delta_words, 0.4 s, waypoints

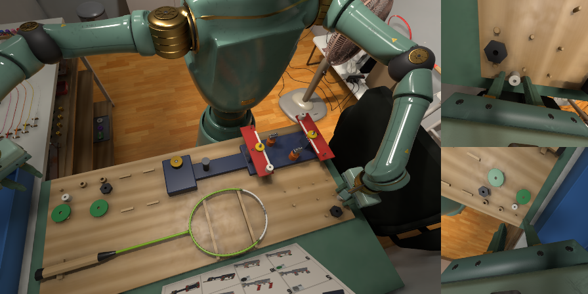R -483 541 197, 1 100 0, -59 1 -81, 35. L 439 701 209, 1 100 0, -20 0 98, 39. Base. Camera 733, 3 87 49, 100 -3 0

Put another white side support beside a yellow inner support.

R right 0 L left 1 down 4 tipaway 0 B500500500
